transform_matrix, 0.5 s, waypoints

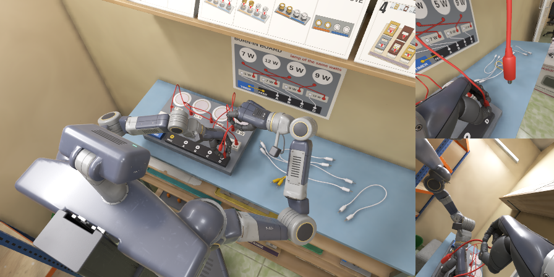R 430 -127 344, -1 65 -76, 0 76 65, 0, tips 18 38 107, 19 51 108, 7 45 63, -10 43 56, -22 42 51. L 429 -85 117, -23 -38 -90, -84 54 -1, 5, tips 15 -36 124, 24 -56 125, 6 -57 125, -10 -43 56, -22 -42 51. Base. Camera -112 -419 1202, 44 33 -83, 47 -88 -9
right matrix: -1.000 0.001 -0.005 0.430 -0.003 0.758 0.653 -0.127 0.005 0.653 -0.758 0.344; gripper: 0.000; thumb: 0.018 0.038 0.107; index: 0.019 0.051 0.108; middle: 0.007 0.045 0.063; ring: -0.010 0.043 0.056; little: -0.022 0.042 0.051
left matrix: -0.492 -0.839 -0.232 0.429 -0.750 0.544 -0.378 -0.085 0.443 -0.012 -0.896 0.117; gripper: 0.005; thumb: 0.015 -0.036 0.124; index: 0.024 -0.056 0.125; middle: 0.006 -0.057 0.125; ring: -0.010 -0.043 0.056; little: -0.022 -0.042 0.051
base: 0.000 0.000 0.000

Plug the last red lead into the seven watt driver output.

right matrix: -1.000 0.000 0.002 0.424 0.002 0.747 0.665 -0.022 -0.001 0.665 -0.747 0.323; thumb: 0.019 0.046 0.102; index: 0.021 0.043 0.103; little: -0.021 0.041 0.052
left matrix: -0.424 -0.900 -0.102 0.434 -0.835 0.432 -0.340 0.057 0.350 -0.059 -0.935 0.121; gripper: 0.000; thumb: 0.016 -0.047 0.120; index: 0.023 -0.052 0.123; middle: 0.006 -0.051 0.123; ring: -0.011 -0.043 0.056; little: -0.021 -0.041 0.052
